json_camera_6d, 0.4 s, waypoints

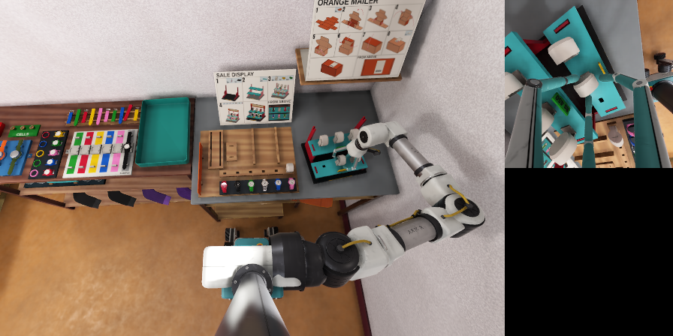R 448 -37 1139, -1 30 95, -74 64 -21, 47, tips 0 -30 200, 26 15 200, -26 14 199. Base. Camera 1156, -1 -36 -93
{"arm": {"position": [0.448, -0.037, 1.139], "rotation": [0.669, 0.710, -0.218, -0.743, 0.637, -0.207], "gripper": 0.047, "thumb": [0.000, -0.030, 0.200], "index": [0.026, 0.015, 0.200], "middle": [-0.026, 0.014, 0.199]}, "base": [0.000, 0.000, 0.000]}

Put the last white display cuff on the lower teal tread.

{"arm": {"position": [0.440, -0.046, 1.104], "rotation": [0.821, 0.546, -0.168, -0.572, 0.781, -0.253], "gripper": 0.053, "thumb": [0.000, -0.033, 0.200], "index": [0.028, 0.016, 0.200], "middle": [-0.029, 0.016, 0.200]}, "base": [0.000, 0.000, 0.000]}
